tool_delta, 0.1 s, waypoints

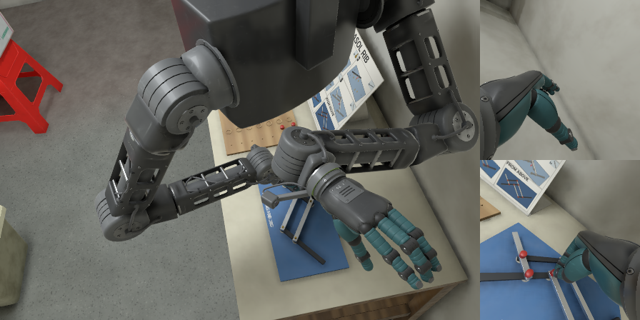R 66 993 576, 0 100 1, 96 0 27, 0, tips 15 40 124, 17 51 125, 6 43 70, -10 40 62. L 148 543 176, 47 55 -69, -31 84 45, 96, tips 15 12 123, 21 -106 124, 4 -106 125, -13 -107 122. Base. Camera 1048, -9 82 57, 99 11 0

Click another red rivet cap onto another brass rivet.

R500500503500499500501t500504499i501496499m500500499r500501499 L500499500499500499500 B500500500
